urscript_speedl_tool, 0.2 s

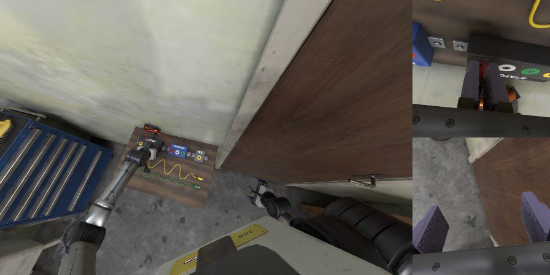R 248 773 -5, -26 87 41, 30 -33 89, 94. L -311 796 217, 12 86 50, -97 0 23, 10. Base. Camera 856, 0 94 34, 100 0 0

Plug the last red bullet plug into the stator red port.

speedl(in_tool([0.000, 0.000, 0.000, 0.00, 0.00, 0.00]), a=5) # right
rq_move(0) # right
speedl(in_tool([0.020, -0.001, 0.023, 0.00, 0.00, 0.00]), a=5) # left
rq_move(255) # left
set_base([0.000, 0.000, 0.00])
